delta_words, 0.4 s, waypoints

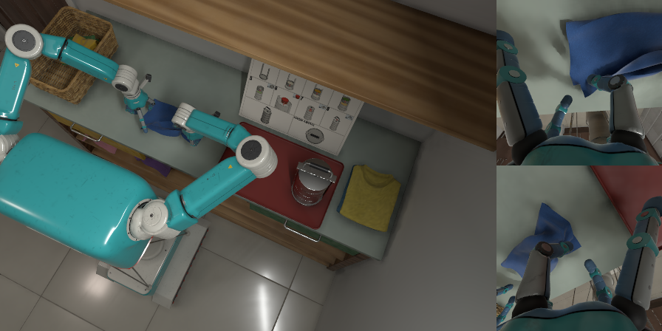R -184 1231 571, 6 98 18, -33 19 -92, 29, tips 0 -21 123, 95 0 109, 0 21 123, -95 0 109. L -411 1260 686, 0 100 -1, 97 0 25, 36, tips 0 25 123, 96 0 108, 0 -25 123, -96 0 109. Base. Camera 1330, 0 94 34, 100 0 0

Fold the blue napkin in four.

R right 0 tipaway 0 open 1i501500498m500501500r499500498 L right 15 down 19 away 10 cw 27 tipright 2 open 1t500500500i500500500m500500500r500500500
